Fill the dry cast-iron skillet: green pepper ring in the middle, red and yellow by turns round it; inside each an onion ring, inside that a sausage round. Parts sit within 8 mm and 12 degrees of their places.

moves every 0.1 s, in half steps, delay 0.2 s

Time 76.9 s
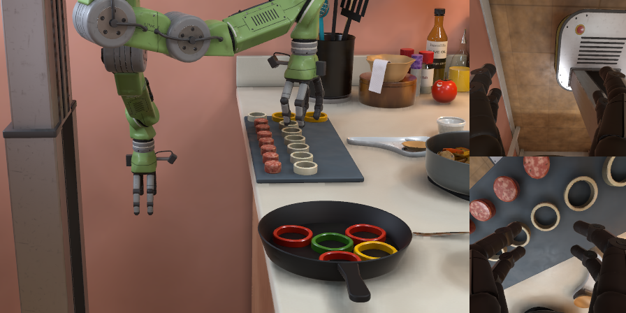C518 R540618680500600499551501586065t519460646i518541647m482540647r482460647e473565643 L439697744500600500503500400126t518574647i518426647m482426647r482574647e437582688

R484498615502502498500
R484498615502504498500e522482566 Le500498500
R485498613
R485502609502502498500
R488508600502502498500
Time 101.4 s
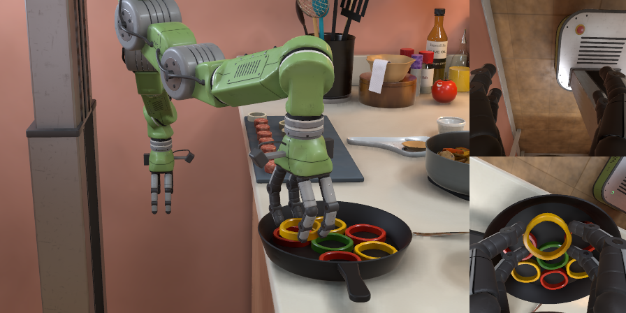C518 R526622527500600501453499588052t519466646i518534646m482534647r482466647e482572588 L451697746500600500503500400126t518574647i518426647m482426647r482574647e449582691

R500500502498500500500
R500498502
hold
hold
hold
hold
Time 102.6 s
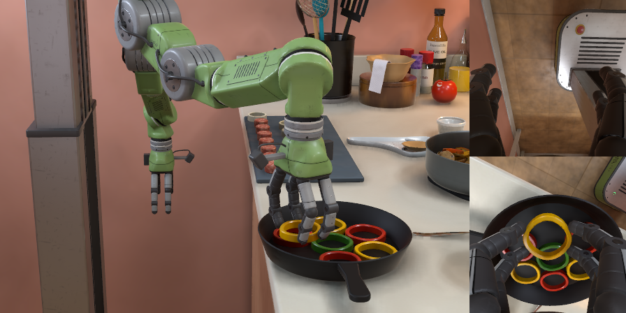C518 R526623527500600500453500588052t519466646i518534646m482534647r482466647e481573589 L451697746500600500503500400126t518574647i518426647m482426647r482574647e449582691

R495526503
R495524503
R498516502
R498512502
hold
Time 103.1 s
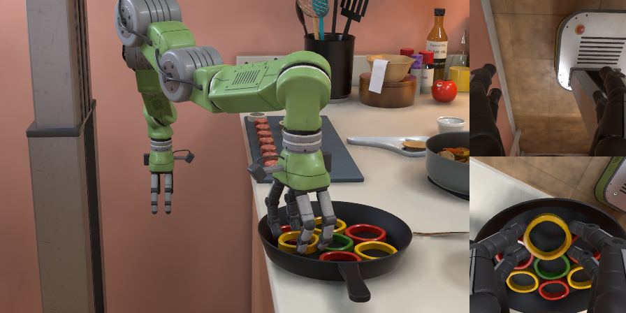C518 R526628528500600500453499588052t519466646i518534646m482534647r482466647e481574589 L451697746500600500503500400126t518574647i518426647m482426647r482574647e449581692

R498502502t500503500i500495499m500495499r500505499
Rt500501500i500498500m500498500r500502500
Rt500499500i500501500m500501500r500499500
Rt500499500i500502500m500502500r500499500
Rt500498500i500502500m500502500r500498500
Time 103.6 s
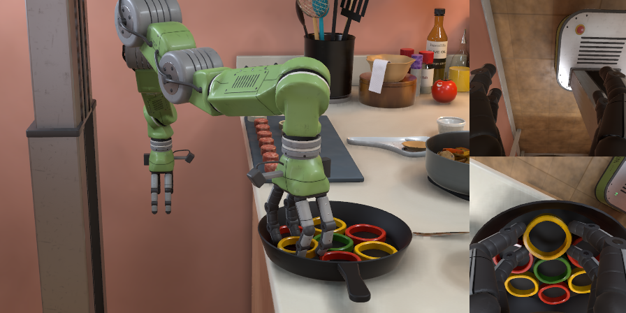C518 R526630528500600500453500588053t519465646i518534646m482534647r482465647e480575589 L451697746500600500503500400126t518574647i518426647m482426647r482574647e449581692

Rt500497500i500502500m500502500r500498500
Rt500496500i500504500m500505500r500496500
Ri500504500
Rt500498500
hold
R500498502
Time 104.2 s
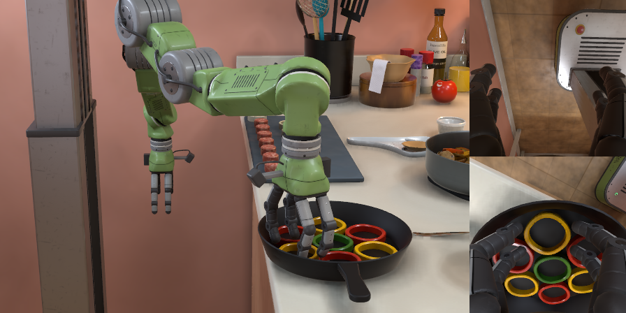C518 R526630528500600500453500588063t519460646i518540646m482540647r482460647e480575589 L451697746500600500503500400126t518574647i518426647m482426647r482574647e449581692

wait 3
R498478502
R501458506t500503500i500497500m500497500r500503500
R512446529500502500500t500505500i500495500m500495500r500505500
R522450556500506500500
R533464579500508500500t500505500i500495500m500495500r500505500
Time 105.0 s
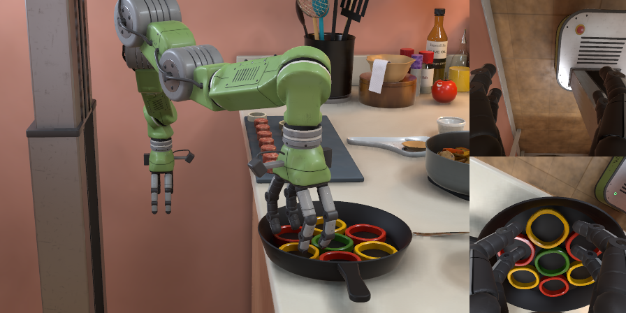C518 R526625528500600500453500588062t519461646i518539646m482539647r482461647e481574589 L451697746500600500503500400126t518574647i518426647m482426647r482574647e449581692

R542482596500510500500t500504500i500495500m500495500r500505500
R544494604502512500500t500502500
R544498604502514498500t500506499i500491498m500491498r500509498
R540500603502512498500t500501500i500499500m500498500r500502500
R538500603502512500500r500499500
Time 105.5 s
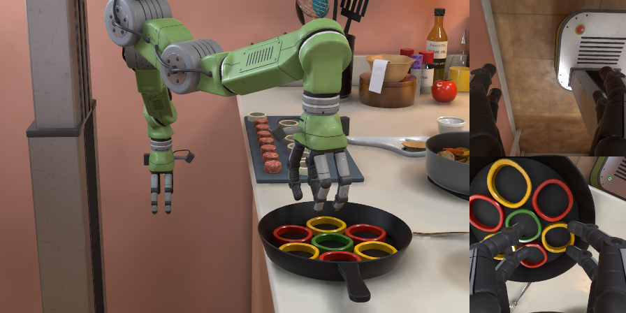C518 R535619548500600499460501592049t519467646i518533647m482533647r482467647e481573600 L451697747500600500503500400126t518574647i518426647m482426647r482574647e449581692

R538498605502512500500r500497501
R535498606502512500500
R531498608502512498500m500501500
R527498609502512498500
R524498610500512500500e496502534
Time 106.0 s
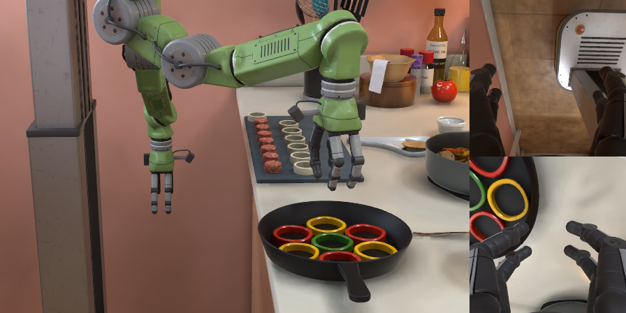C518 R546619574500600500470500596046t519469646i518531646m482531647r482469647e480572611 L451697746500600500503500400126t518574647i518426647m482426647r482574647e449581692

R518500611500512500500
R512500611502512498500
R502498609502512498500
R486498608502512500500
R468500604502512500500
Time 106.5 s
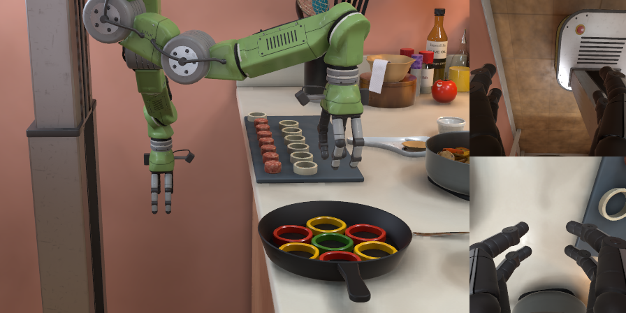C518 R552619605500600499482501598047t519469646i518531647m482531647r482469647e478572620 L451697747500600500503500400126t518574647i518426647m482426647r482574647e449581692

R450504585502512500500
R438510566502512500500
R444520541502510500500
R461526518502506500500
R481522504
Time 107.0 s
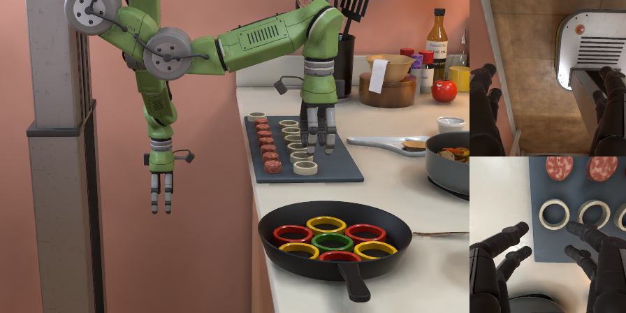C518 R542620627500600499493501600047t519469646i518531647m482531647r482469647e467572626 L451697747500600500503500400126t518574647i518426647m482426647r482574647e449581692

R494516501
hold
R500502500
hold
R498500502
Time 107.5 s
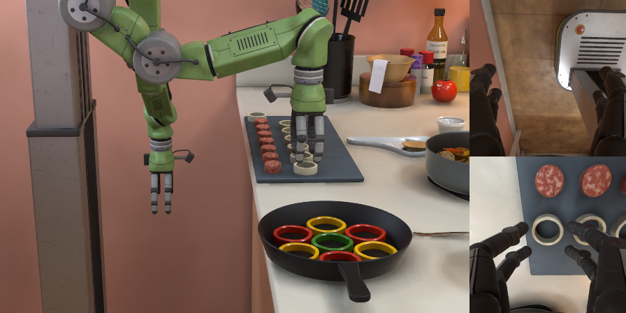C518 R538624629500600500495500600047t519469646i518531647m482531647r482469647e462574627 L451697746500600500503500400126t518574647i518426647m482426647r482574647e449581692

hold
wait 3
R500500498
hold
hold
hold
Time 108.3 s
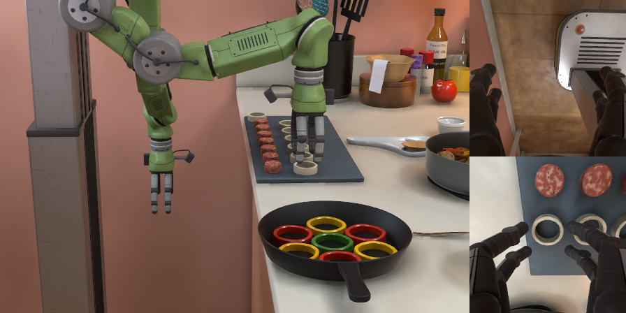C518 R538625628500600500495500600047t519469646i518531647m482531647r482469647e462574627 L451697747500600500503500400126t518574647i518426647m482426647r482574647e449581692

R498510502
R496520501
R496522501
R498518500
R500516500
R500512500
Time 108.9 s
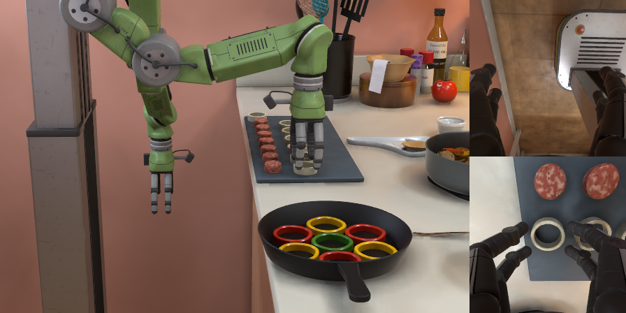C518 R538628628500600500495500600047t519469646i518531647m482531647r482469647e462575627 L451697747500600500503500400126t518574647i518426647m482426647r482574647e449581692

R500506502
R498502502
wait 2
Rt500502500i500497500m500497500r500503500
Rt500505500i500495500m500495500r500505500
Rm500495500r500505500
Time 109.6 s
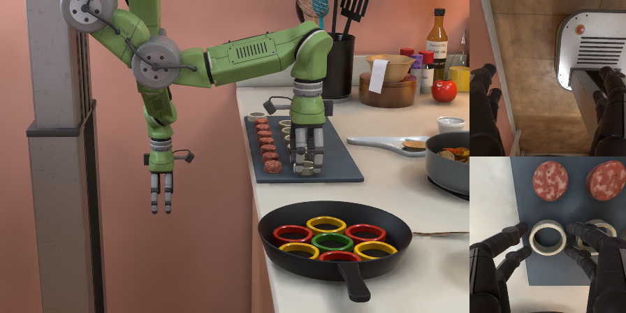C518 R538631628500600500495500600047t519469646i518531647m482531647r482469647e461576627 L451697747500600500503500400126t518574647i518426647m482426647r482574647e449581692

Rt500505500i500495500m500495500r500505500
Rt500505500i500495500m500495500r500505500
Rt500505500i500495500m500495500r500502500
Rt499500500i500499500m500499500
Rt500503499i500494498m500494498r500507498
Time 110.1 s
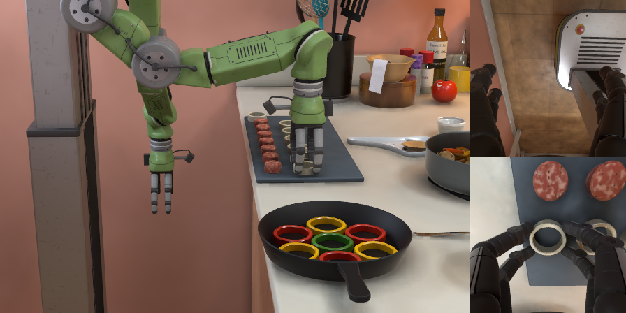C518 R538631628500600500495500600034t519475647i518526647m482525647r482474647e461576627 L451697747500600500503500400126t518574647i518426647m482426647r482574647e449581692

Rt500505498i500491497m500491497r500510497
hold
Ri500493498
hold
hold
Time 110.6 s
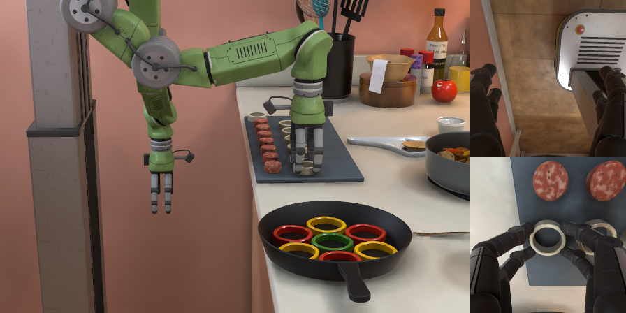C518 R538631628500600500495500600031t519476646i518524646m482524646r482475646e461576627 L451697747500600500503500400126t518574647i518426647m482426647r482574647e449581692

R500480500
R502462498
R520448492
R541448481e548484498 Le500498500
R556460453
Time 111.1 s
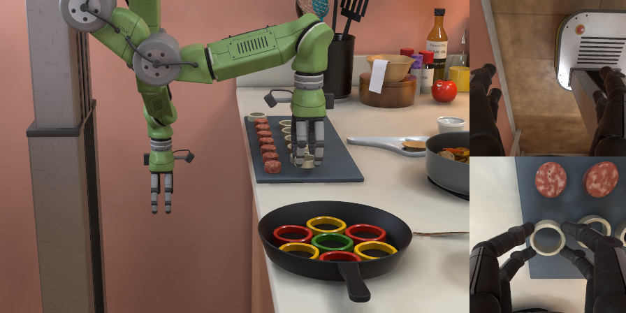C518 R539626628500600500495500600031t519477646i518524646m482523646r482476646e462575627 L451697747500600500503500400126t518574647i518426647m482426647r482574647e449581692

R556480425
R542492405
R525496397
R508498393
R498498391
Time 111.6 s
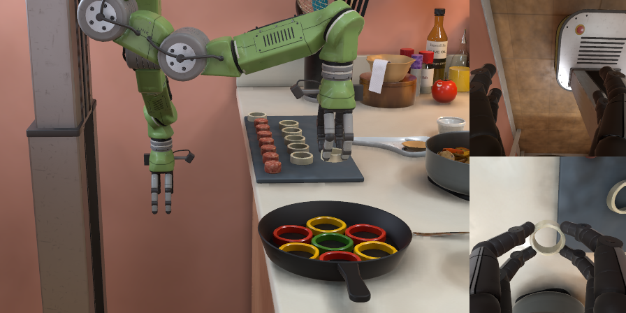C518 R551619612500600501495499600031t519477646i518524646m482523646r482476646e476571624 L451697747500600500503500400126t518574647i518426647m482426647r482574647e449581692

R491500393
R489500393
R485500394
R483498394
R479498393
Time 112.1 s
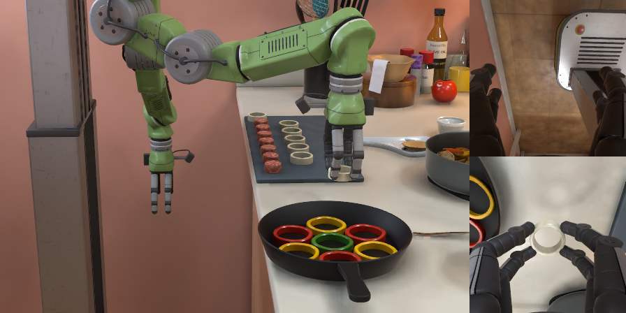C518 R550619584500600501495499600031t519477646i518524646m482523646r482476646e481571615 L451697746500600500503500400126t518574647i518426647m482426647r482574647e449581692

R477498394
R474498396
R474498398
R473500404
R475502412
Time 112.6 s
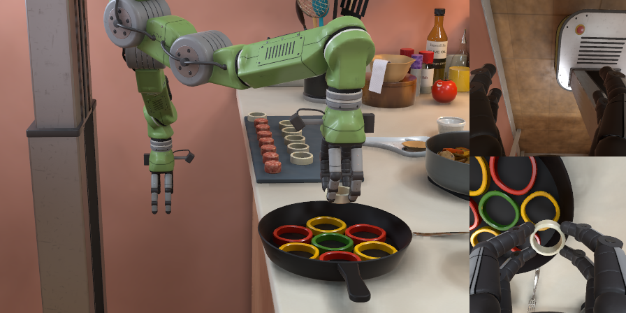C518 R545619556500600501495499600031t519477646i518524646m482523646r482476646e485569603 L451697746500600500503500400126t518574647i518426647m482426647r482574647e449581692

R480506434
R485508456
R492510480
R497508495
R497504503
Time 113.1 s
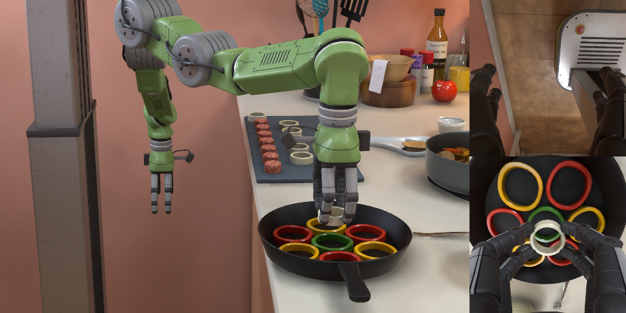C518 R540621537500600501495499600031t519477646i518524646m482523646r482476646e487567592 L451697746500600500503500400126t518574647i518426647m482426647r482574647e449581692

R497502503
hold
hold
hold
hold
hold
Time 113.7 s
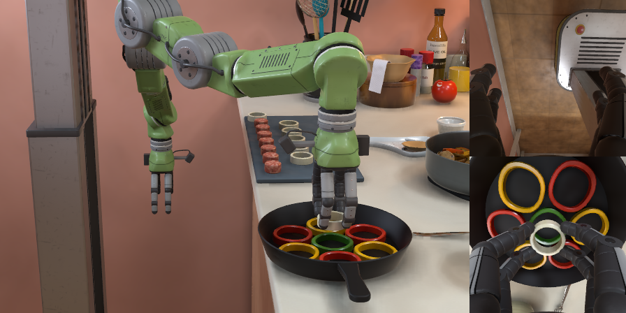C518 R540622537500600500495500600031t519477646i518524646m482523646r482476646e487568592 L451697746500600500503500400126t518574647i518426647m482426647r482574647e449581692

R497496503
hold
R497496503
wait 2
R500510502
R500524502
R500528502
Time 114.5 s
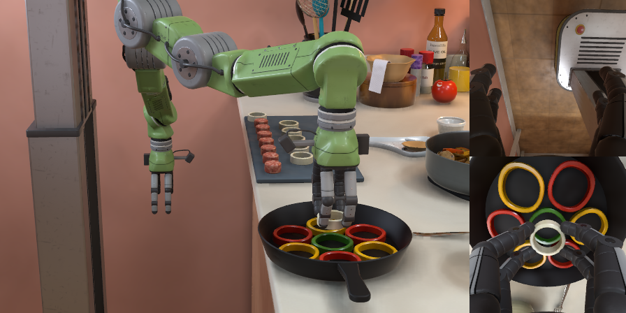C518 R540622538500600500495500600031t519477646i518524646m482523646r482476646e487568592 L451697746500600500503500400126t518574647i518426647m482426647r482574647e449581692

R498526502
R498520502
R498514502
R498506502
Ri500495499m500495499r500506499
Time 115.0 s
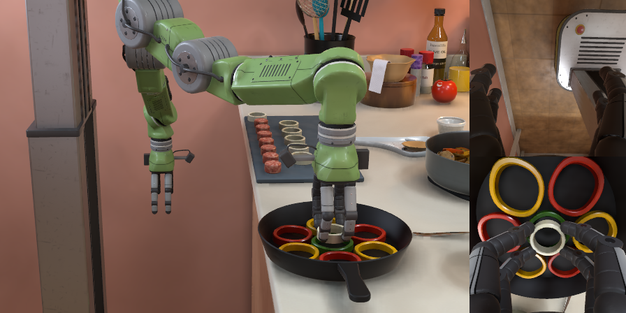C518 R540629538500600501495499600031t519477646i518524646m482523646r482476646e487570592 L451697746500600500503500400126t518574647i518426647m482426647r482574647e449581692

Rt500501500i500498500m500498500r500502500
R500500502t500499500i500501500m500501500r500499500
Rt500498500i500501500m500501500r500499500
Rt500498500i500502500m500502500r500498500
R498496502t500497500i500503500m500502500r500498500
